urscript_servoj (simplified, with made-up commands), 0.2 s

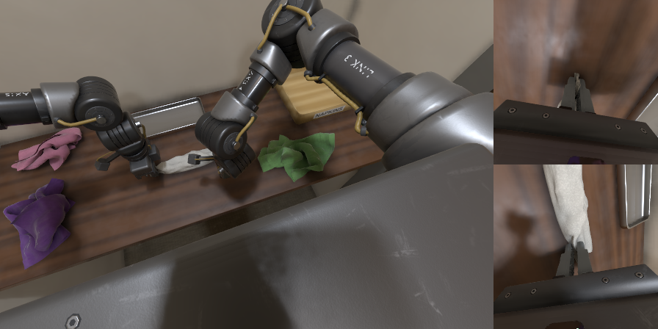R joints 87 0 -125 117 -67 -53 116, 460 -48 23, 56 14 -82, 83 -1 56, 8. L joints 88 19 -115 101 -66 -7 81, 477 149 16, 0 1 -100, 100 -1 0, 5. Torso joints 744. Base. Camera 110 -22 620, 43 -16 -89, -34 -94 0
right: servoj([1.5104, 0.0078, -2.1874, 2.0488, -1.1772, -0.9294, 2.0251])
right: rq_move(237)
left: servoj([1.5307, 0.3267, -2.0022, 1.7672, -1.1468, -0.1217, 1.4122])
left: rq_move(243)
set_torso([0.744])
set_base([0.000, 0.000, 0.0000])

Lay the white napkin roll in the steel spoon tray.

right: servoj([1.5098, 0.0104, -2.1869, 2.0484, -1.1745, -0.9300, 2.0207])
right: rq_move(244)
left: servoj([1.5302, 0.3258, -2.0025, 1.7659, -1.1466, -0.1219, 1.4118])
left: rq_move(245)
